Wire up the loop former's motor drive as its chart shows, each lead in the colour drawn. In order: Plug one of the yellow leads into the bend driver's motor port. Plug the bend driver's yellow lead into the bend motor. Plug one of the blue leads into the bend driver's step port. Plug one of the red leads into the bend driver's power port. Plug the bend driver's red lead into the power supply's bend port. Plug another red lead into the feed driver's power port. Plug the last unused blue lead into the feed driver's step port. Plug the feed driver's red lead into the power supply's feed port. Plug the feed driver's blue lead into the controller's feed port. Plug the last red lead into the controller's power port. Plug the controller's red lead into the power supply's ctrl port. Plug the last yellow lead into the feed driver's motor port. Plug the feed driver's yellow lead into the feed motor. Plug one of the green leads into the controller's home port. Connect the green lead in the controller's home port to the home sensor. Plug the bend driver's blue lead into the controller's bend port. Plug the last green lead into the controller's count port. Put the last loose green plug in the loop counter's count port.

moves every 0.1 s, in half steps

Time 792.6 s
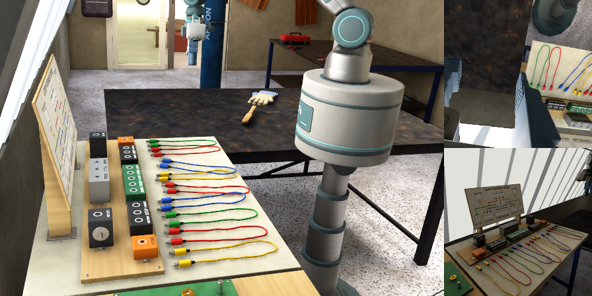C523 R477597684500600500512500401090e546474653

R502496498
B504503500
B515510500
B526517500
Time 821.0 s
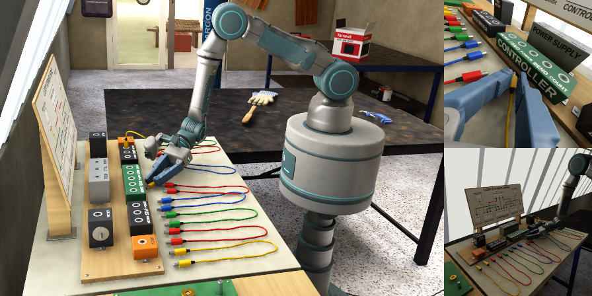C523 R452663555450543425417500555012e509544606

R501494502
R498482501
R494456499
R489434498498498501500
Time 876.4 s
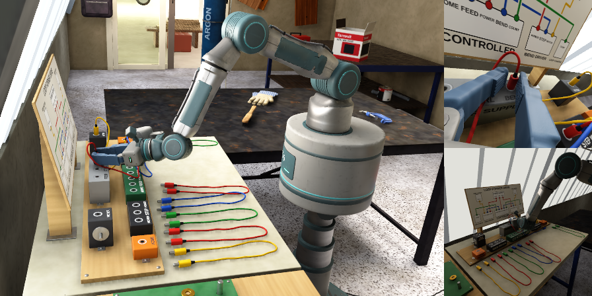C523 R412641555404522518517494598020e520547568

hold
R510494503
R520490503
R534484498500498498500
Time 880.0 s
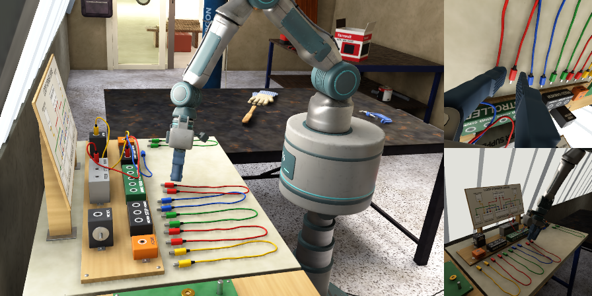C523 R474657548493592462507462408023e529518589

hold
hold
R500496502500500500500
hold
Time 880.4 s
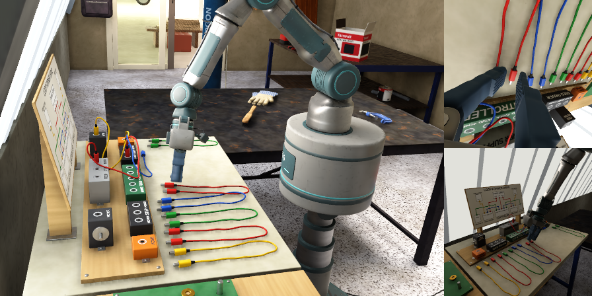C523 R474657548493592461508462408023e529519590

hold
R500508494
R499520490
R499526488500498500500
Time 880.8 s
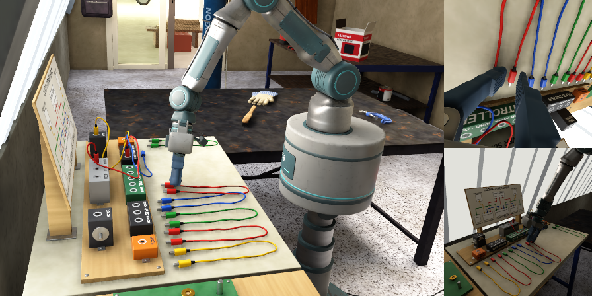C523 R473660546493592462508462408023e528521588

R501524488
R501520490
R502518494500500502495
R502518500
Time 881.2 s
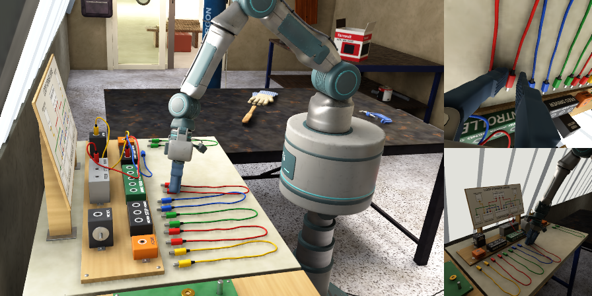C523 R473665544493592462509462408017e525524586

R500512502
R500504502
R502504500
R502506500
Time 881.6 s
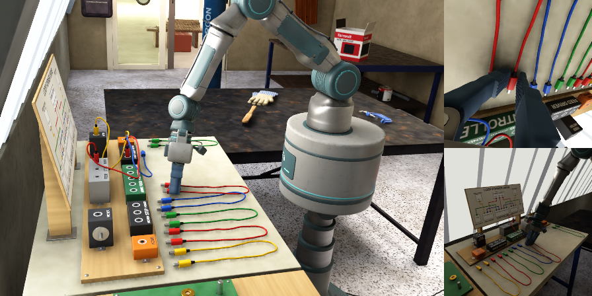C523 R473666544493592462509463408016e525526586

R502504500500500500484
hold
R502504498498500500500
hold
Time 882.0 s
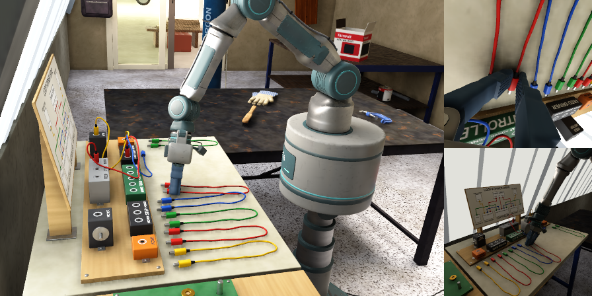C523 R473666544493592462509463408011e524526586

hold
hold
R504496492
R509490482
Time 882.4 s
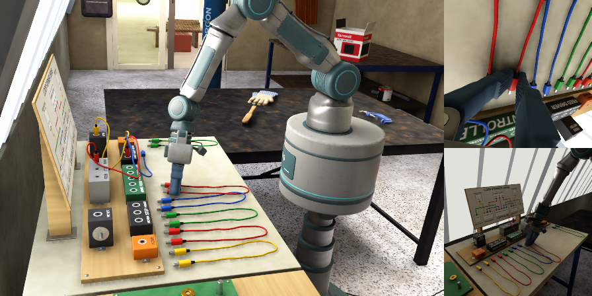C523 R473666543493592462509462408011e525526585

R516476467500498500500
R525462455500496500500
R527456450502488502500
R526458450502476502500
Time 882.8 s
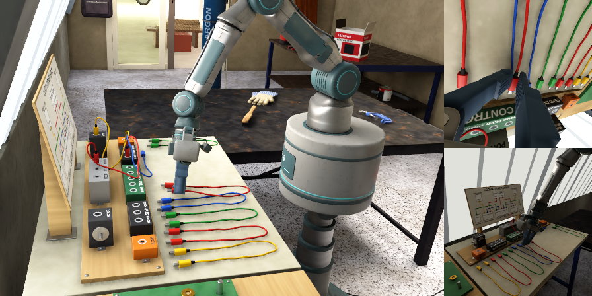C523 R478659533495593463515464408011e530521581

R519468456506460503500
R514476466510448504500
R509480471513440505500
R505482474516434508500
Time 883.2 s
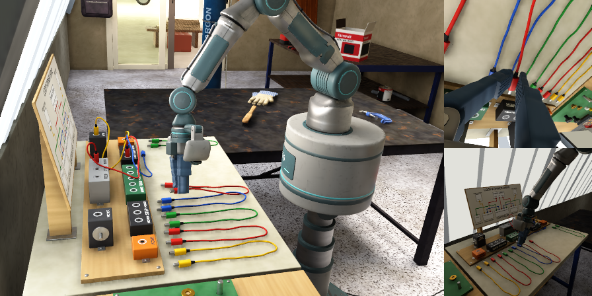C523 R480654525505595471552472419011e533521576

R502484474520432510500
R498486474525434510500
R496486475527436512500
R494486474530438514500
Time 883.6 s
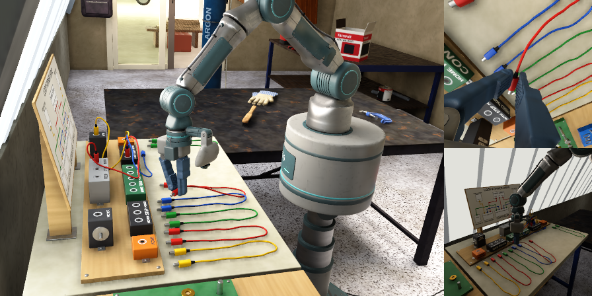C523 R480651519506600493587491452011e535525567

R493486474533440515500
R491484471535442517500
R488486472538442517500
R485484473541444519500
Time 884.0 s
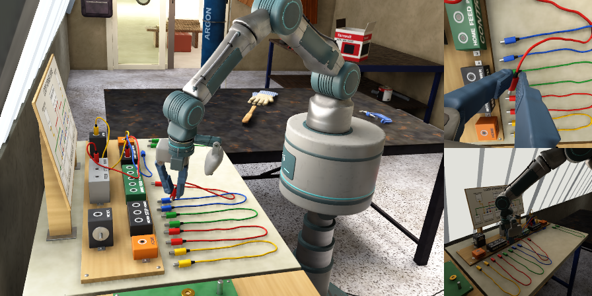C523 R477649513494598517599507489011e539531556

R483486474543448521500
R481484476545450523500
R479484479549454523500
R479484479551456526500
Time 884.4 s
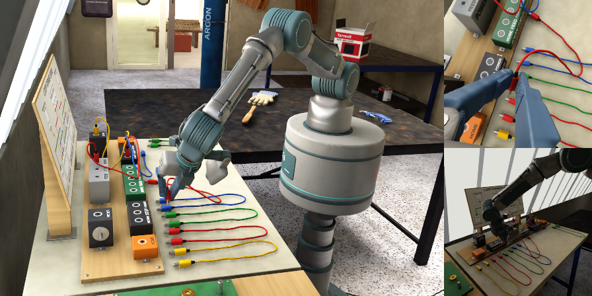C523 R472646507465583544592519535011e544540543

R478486481551458528500
R477486485554460528500
R476486489555464531500
R476486494556466531500
